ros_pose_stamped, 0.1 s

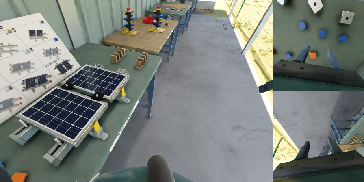R 438 -351 262, 51 0 -86, -2 100 -1, 60. L 93 693 109, 5 -3 -100, 25 97 -2, 60. Base. Head 8 43. Camera 111 12 506, 72 11 -68, 15 -99 0
right_pose: {position: {x: 0.4384, y: -0.3511, z: 0.2615}, orientation: {x: -0.011, y: 0.964, z: -0.004, w: 0.265}}
right_gripper: {position: 0.0597}
left_pose: {position: {x: 0.0928, y: 0.6934, z: 0.1087}, orientation: {x: 0.126, y: 0.992, z: -0.011, w: 0.026}}
left_gripper: {position: 0.0597}
base: {forward: 0.0000, left: 0.0000, turn_left: 0.000}
head: {pan: 0.148, tilt: 0.750}

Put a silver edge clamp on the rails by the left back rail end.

right_pose: {position: {x: 0.4385, y: -0.3510, z: 0.2615}, orientation: {x: -0.011, y: 0.964, z: -0.004, w: 0.265}}
left_pose: {position: {x: 0.0464, y: 0.7428, z: 0.0977}, orientation: {x: 0.121, y: 0.993, z: -0.003, w: 0.006}}
base: {forward: 0.0000, left: -0.0001, turn_left: 0.000}
